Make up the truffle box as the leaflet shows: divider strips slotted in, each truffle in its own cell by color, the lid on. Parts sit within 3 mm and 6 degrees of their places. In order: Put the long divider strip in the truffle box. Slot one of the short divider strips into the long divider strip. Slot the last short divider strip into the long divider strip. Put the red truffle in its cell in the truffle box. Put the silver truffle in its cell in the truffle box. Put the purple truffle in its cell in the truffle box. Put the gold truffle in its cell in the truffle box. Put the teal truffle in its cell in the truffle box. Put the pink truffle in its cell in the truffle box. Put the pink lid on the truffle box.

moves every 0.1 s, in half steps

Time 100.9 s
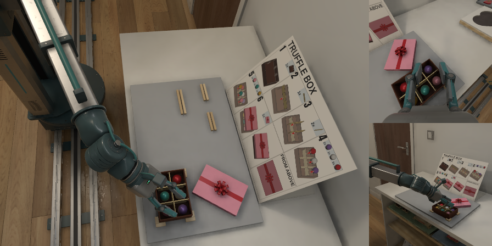C561 R511684295575557467461500408042e455649336

R587472534500420497500
R590482537501416496507
R590490537501416496500
R590498537501416496507
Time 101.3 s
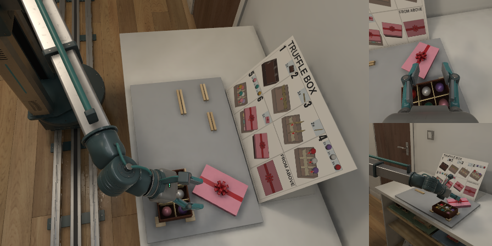C561 R525681300583556504504500400055e464646322

R589504539501414496500
R587508537501416496505
R581516535503420497500
R571524531503430497500
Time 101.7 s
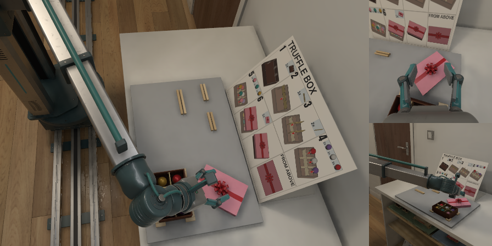C561 R539682306574555540548500412063e481648306

R552530522501448499500
R535530515501466499500
R517522507
R507512504500492500504
